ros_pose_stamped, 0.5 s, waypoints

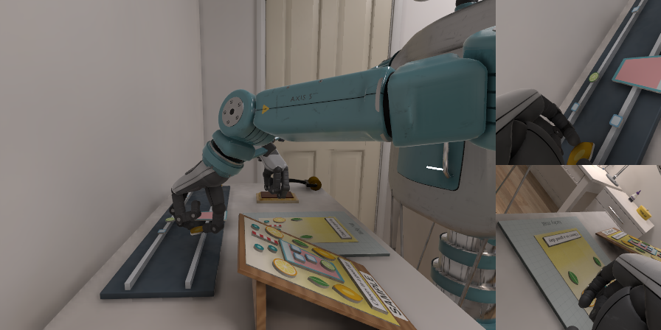R 466 -60 39, 0 0 -100, -30 95 0, 14, tips 17 26 106, 17 68 107, 6 43 74. L 628 139 39, 0 0 -100, -91 41 0, 9, tips 17 -29 107, 18 -64 108, 6 -43 64. Base. Camera 554 576 234, -3 -98 -17, -100 3 -1
right_pose: {position: {x: 0.4656, y: -0.0600, z: 0.0386}, orientation: {x: 0.151, y: -0.989, z: -0.001, w: 0.002}}
right_gripper: {position: 0.0143}
right_thumb: {thumb_x: 0.0174, thumb_y: 0.0264, thumb_z: 0.1061}
right_index: {index_x: 0.0171, index_y: 0.0684, index_z: 0.1074}
right_middle: {middle_x: 0.0062, middle_y: 0.0431, middle_z: 0.0741}
left_pose: {position: {x: 0.6279, y: 0.1394, z: 0.0386}, orientation: {x: -0.542, y: 0.840, z: 0.001, w: 0.003}}
left_gripper: {position: 0.0091}
left_thumb: {thumb_x: 0.0174, thumb_y: -0.0294, thumb_z: 0.1067}
left_index: {index_x: 0.0177, index_y: -0.0636, index_z: 0.1079}
left_middle: {middle_x: 0.0062, middle_y: -0.0434, middle_z: 0.0637}
base: {forward: 0.0000, left: 0.0000, turn_left: 0.000}

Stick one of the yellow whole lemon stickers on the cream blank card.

right_pose: {position: {x: 0.4990, y: -0.1007, z: 0.0387}, orientation: {x: -0.046, y: -0.999, z: -0.001, w: 0.003}}
right_thumb: {thumb_x: 0.0173, thumb_y: 0.0264, thumb_z: 0.1061}
right_index: {index_x: 0.0169, index_y: 0.0687, index_z: 0.1075}
right_middle: {middle_x: 0.0062, middle_y: 0.0432, middle_z: 0.0734}
left_pose: {position: {x: 0.5806, y: 0.1178, z: 0.0389}, orientation: {x: -0.435, y: 0.900, z: 0.001, w: 0.002}}
left_gripper: {position: 0.0000}
left_thumb: {thumb_x: 0.0180, thumb_y: -0.0347, thumb_z: 0.1042}
left_index: {index_x: 0.0187, index_y: -0.0579, index_z: 0.1055}
left_middle: {middle_x: 0.0062, middle_y: -0.0444, middle_z: 0.0629}
base: {forward: 0.0000, left: 0.0001, turn_left: 0.000}
